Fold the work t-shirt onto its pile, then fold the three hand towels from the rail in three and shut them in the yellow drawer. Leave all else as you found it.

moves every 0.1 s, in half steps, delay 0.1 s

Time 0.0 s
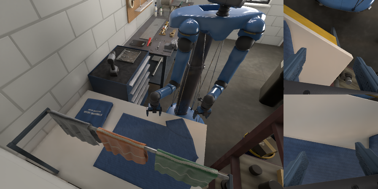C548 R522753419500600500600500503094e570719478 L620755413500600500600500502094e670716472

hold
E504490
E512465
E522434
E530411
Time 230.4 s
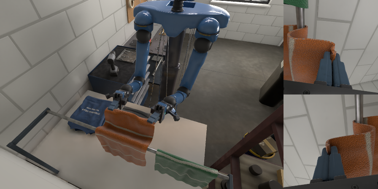C548 R459644352475470408489595472004e492702472 L508644333446469421511405529006e579701437

R501458502e500460500 L500458500e500460500
R500460500e500460500 L503460501e501460502
R500462500e500460500 L503462501e501460502
R499464503e501460502 L501464502e501460502
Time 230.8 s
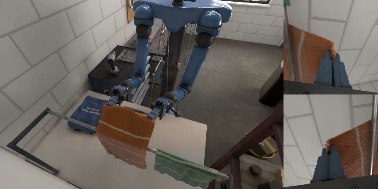C548 R459635352475470408489595472004e492693472 L508635333446470421511405529006e579692437

R499472503e501462506 L501470502e502462504
R501482502e502474504 L501480502e504476503
R500492500
hold
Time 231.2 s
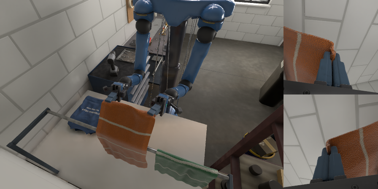C548 R459629352475470408489595472004e492686473 L508629334446469421511405530006e579684438

hold
hold
hold
hold
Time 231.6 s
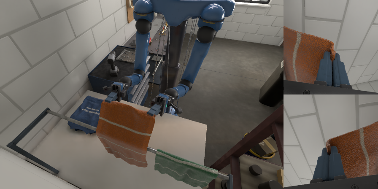C548 R459629352475470408489595472004e492686473 L508629333446470421511405529006e579684438

hold
R501486502504500498500 L501486502504500498500
R501476502507500496500 L501474502506498499500
R500466504509502496500 L501464502508498498500
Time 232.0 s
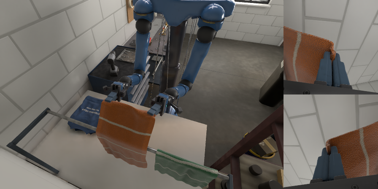C548 R459627352475471407490596473004e492685472 L508627334446471421510404528006e579683437

R500456504509502496500 L502456504510496497500
R500448504512502496500 L503448505512496496500
R501444506512502496500 L503444505514496497500
R504442507511500495500 L504444507513496498500
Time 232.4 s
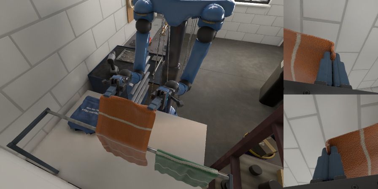C548 R459617353473479406492598481004e490681465 L508617334448479417507402520006e574680432

R504442507511500495500 L504442507510494497500
R502442508510502497500 L504442507509496496500
R502442508508502498500 L504440509509496496500
R504442509507500496500 L504442509508496498500
